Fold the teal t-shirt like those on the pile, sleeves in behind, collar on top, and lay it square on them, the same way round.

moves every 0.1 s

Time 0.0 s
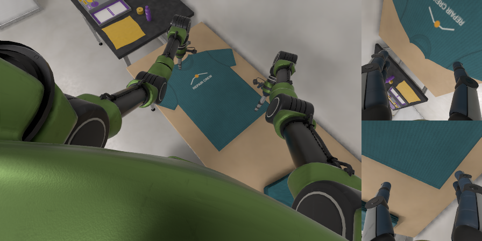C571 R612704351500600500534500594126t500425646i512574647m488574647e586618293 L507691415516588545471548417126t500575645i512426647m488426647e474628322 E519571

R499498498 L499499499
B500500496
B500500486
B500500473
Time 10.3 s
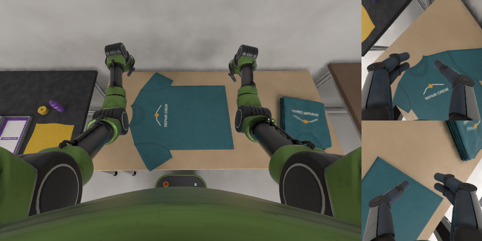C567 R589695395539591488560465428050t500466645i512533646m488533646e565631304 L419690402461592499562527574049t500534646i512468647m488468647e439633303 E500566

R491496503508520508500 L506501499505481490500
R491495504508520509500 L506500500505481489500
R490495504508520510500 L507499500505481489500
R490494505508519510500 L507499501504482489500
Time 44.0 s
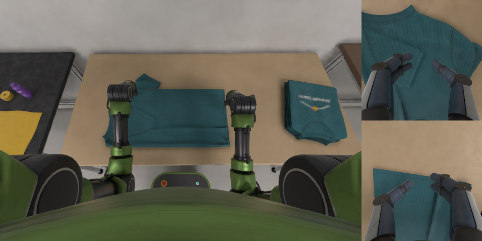C567 R567681343523597510519506402035t500474646i512526647m488525646e556654236 L436681358477597511522494597037t500528645i512473647m488474647e446654250 E500566

R491503537498500507500 L510502552498500494500
R491504537498500507500 L510504552498499493500
R491506538498500507500 L509505551497499493500
R491507538497501506500 L509507551497499493500
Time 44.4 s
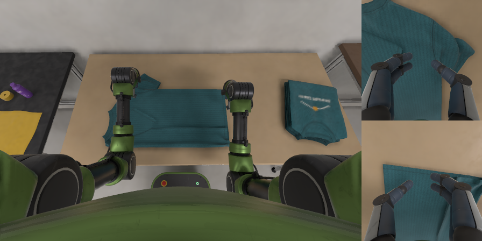C567 R564683356515599507518504402035t500474646i512526647m488525646e556654251 L440683376485599507520497598037t500528645i512473647m488474647e445651269 E500566

R491508538497501506500 L509508552498500494500
R491509538498501507500 L509509552498500494500
R491510537498501507500 L509510551498499493500
R491511536498501506500 L509510548498499493500
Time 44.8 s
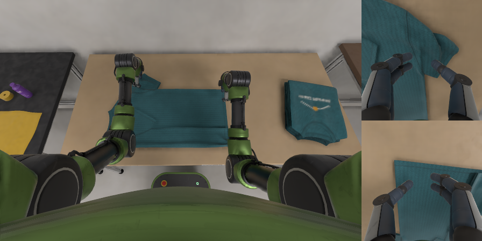C567 R561687370508600503517501401035t500474646i512526647m488525646e557652265 L443687394492600503520499598037t500528645i512473647m488474647e445644287 E500566

R491512533498500506500 L508511545498499494500
R493511529498500505500 L507510540499500495500
R494510524499500504500 L506510534499500496500
R496507518499501503500 L505508526500500497500
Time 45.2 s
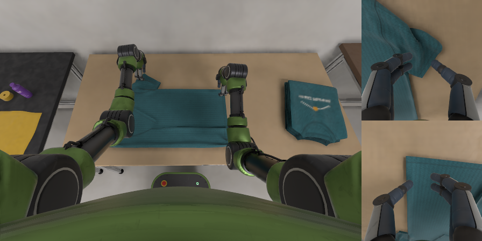C567 R558691380502600500516500401035t500474646i512526647m488525646e557649275 L446691408498600500519501598037t500528645i512473647m488474647e445634302 E500566

R496505513 L504505518500500497500
R498502507500500502500 L502502510
hold
hold
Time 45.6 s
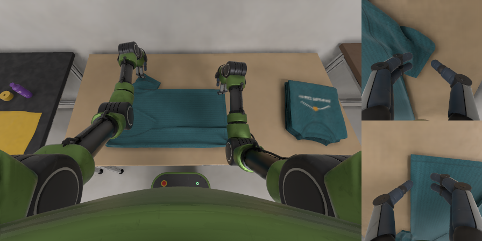C567 R558692382500600499516499401035t500474646i512526647m488525646e557647279 L447692412500600500519500598037t500528645i512473647m488474647e445629308 E500566

hold
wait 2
L500499498
R500499498 L500498497
hold
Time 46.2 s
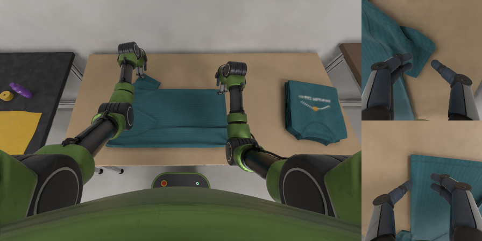C567 R558692382500600500516500401035t500474646i512526647m488525646e557647279 L447692412500600500519500598037t500528645i512473647m488474647e445630308 E500566

hold
hold
hold
R500502500 L500501499
R500505501 L500504500
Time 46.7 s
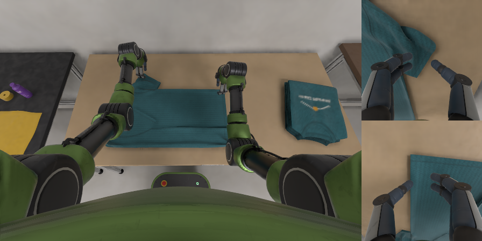C567 R558692382500600500516500401035t500474646i512526647m488525646e557647279 L447692411500600500519500598037t500528645i512473647m488474647e445630307 E500566

R501509502 L500509500
R502512503 L500512501
R502515504 L500514502
R502516505 L500516502
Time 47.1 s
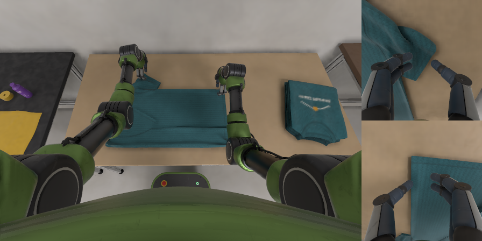C567 R558696384500600500516500401035t500474646i512526647m488525646e558647280 L447696412500600500519500598037t500528645i512473647m488474647e445629309 E500566

R502516505 L500517502
R502516504500500500500 L500517502
R502516504 L501515502
R501515503 L501514502
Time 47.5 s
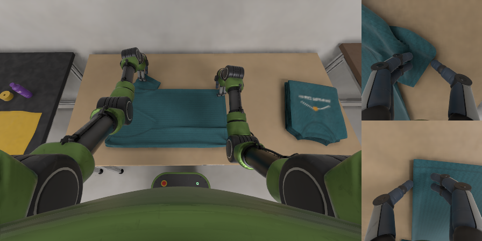C567 R559702385500600499516499401035t500474646i512526647m488525646e558646282 L447702413500600500519500598037t500528645i512473647m488474647e445626312 E500566

R501512503500500500500 L500512501
R501509502 L500508500
L500504499
R500503500i500499500 L500502498
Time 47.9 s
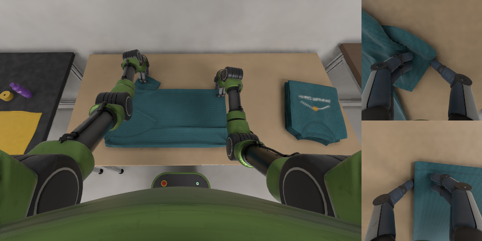C567 R559706387500600499516499401035t500474646i512526647m488526646e558645284 L447706414500600500519500598037t500528645i512473646m488473646e445623315 E500566

hold
Rm500500501 Lm500499500
Ri500499500
hold
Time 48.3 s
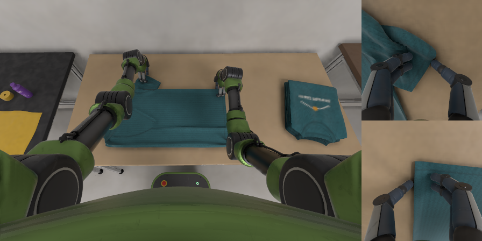C567 R559706388500600499516499401036t500474646i512526647m488526647e558645284 L447706415500600500519500598038t500528645i512473646m488473646e445622315 E500566

hold
R500503497t500505500i500494500m500494500 L500502497t500496500i500504500m500504500
Ri500495500
R501503496t500505500i500495500 L499502496t500496500i500504500m500504500
R501503496t500505500i500495500m500495500 L499502496t500496500i500504500m500504500
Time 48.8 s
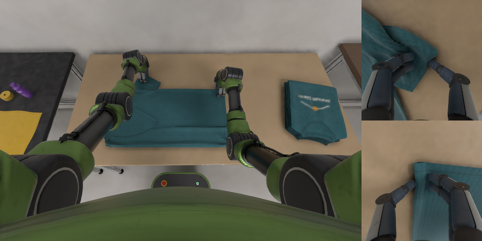C567 R559706387500600499516499401026t500479646i512522647m488522647e558645284 L447706414500600500519500598030t500524645i512476646m488477646e445623315 E500566

R501502496t500505500i500495500m500495500 L499502496t500496500i500504500m500504500
R500502496t500505500i500495500m500495500 L500502496t500496500i500504500
R500502496t500505500i500495500m500495500 L500502495t500496501i500504501m500504501
R500502496t500505500i500495500m500495500 L500502495t500496501
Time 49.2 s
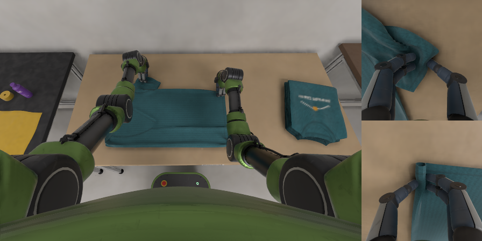C567 R559706386500600499516499401015t500485646i512516646m488516646e558646283 L447706413500600500519500598021t500519646i512481646m488481646e445625313 E500566

R500502496t500505500i500496500m500496500 L500502495t500495500i500504501m500504501
R500502496t500506500i500496500m500496500 L500502495t500494499i500504500m500505500
R501502496t500506499i500496500m500496500 L500502495t500494499i500505500m500505500
R501502496t500506499i500496500m500496500 L499502495t500495500i500504500m500505500
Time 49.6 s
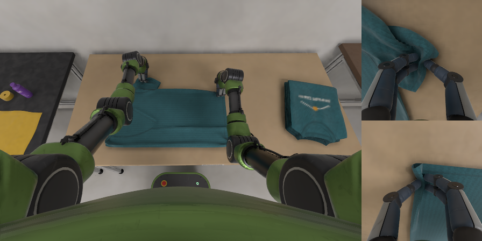C567 R560706385500600499516499401004t500491645i512512646m488512646e558646282 L446706412500600500519500598009t500512645i512486646m488486646e445626312 E500566

Rt500505500i500496500m500496500 Lt500496500i500504500m500504500
R500502497t500505500i500496500m500496500 Lt500496500i500504500m500504500
Rt500505500i500496500m500495500 Lt500495500i500504500m500504500
Ri500496500m500495500 Lt500495500m500504500
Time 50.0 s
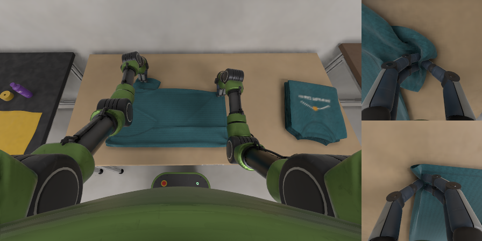C567 R560706385500600499516499401000t500495646i512510647m488510647e558647281 L446706412500600500519500598000t500508646i512490646m488491646e444627311 E500566

Ri500495500m500494500 Lt500495500i500504501m500504501
Rt500502499m500499499 Lt500494500
Ri500494500 Lt500498499i500505500m500500499
R500504499t500508497i500495498m500494498 Li500506499m500500499
Rt500516492i500489495m500487495 Lt500495498i500502499m500503499
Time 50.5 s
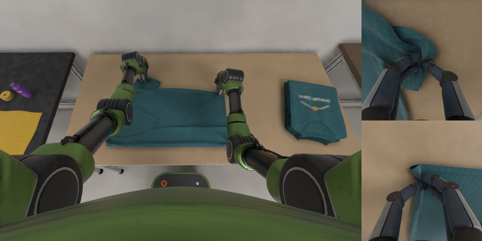C567 R560705385500600499516499401000t500495647i512508647m488509647e558647281 L446706412500600500519500598000t500507647i512492647m488491647e444627311 E500566

Rt500524486i500483491m500481492 Lt500487494i500508496m500509497
Rt500525484i500481490m500480490 Lt500479489i500514493m500515493
Rt500524485 Lt500474485i500519491m500520491
Ri500482491 Lm500519491
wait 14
R500502498 L500499498
R500500498501500500500 L500496498
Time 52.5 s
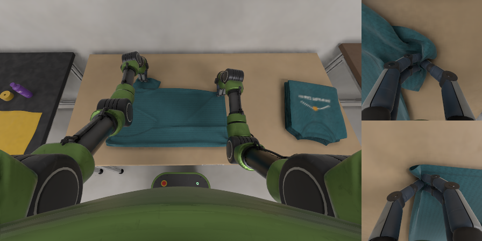C567 R560706384500600499516499401000t500496646i512508646m488508647e558647281 L446706412500600500519500598000t500505646i512492646m488493646e444627311 E500566

R500499498 L500492497
R500497497 L500487496
R501494496 L499483494
R501492495 L499479491
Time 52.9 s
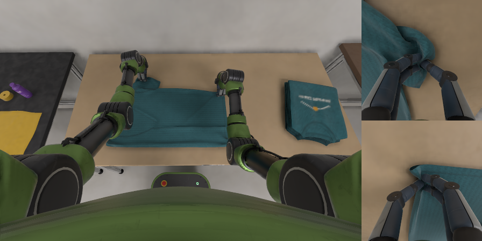C567 R560705383500600500516500401000t500497646i512508646m488508647e558647279 L446702410500600500519500598000t500505646i512492646m488493646e444630308 E500566

R501490494 L499475489
R501489494 L499472486
R501488493 L498469483
R501488492501500500500 L498467479501500500500
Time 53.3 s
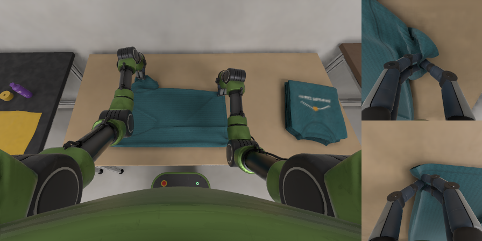C567 R560701382500600500516500401000t500497646i512508646m488508647e558648277 L446693406500600500519500598000t500505646i512492646m488493646e444635302 E500566

R501488490503500500500 L498465473503500500500
R502488489504500500500 L498464468504500500500
R502488488505500500500 L497467465505500500500
R501489488505500500500 L497472463504500500500
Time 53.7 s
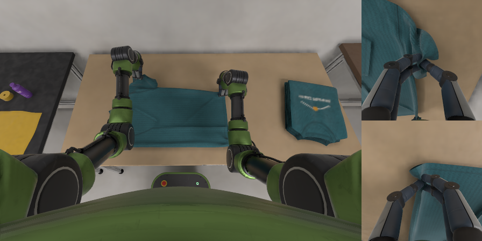C567 R561697379500600504516504401000t500497646i512508646m488508647e558650272 L445681397500600505519495598000t500505646i512492646m488493646e444642291 E500566

R501491488505500500500 L498477461504500500500
R501493488505500500500 L498481459504500500500
R501494487505500500500 L498485457505500500500
R500495486505500500500 L498488456505500500500
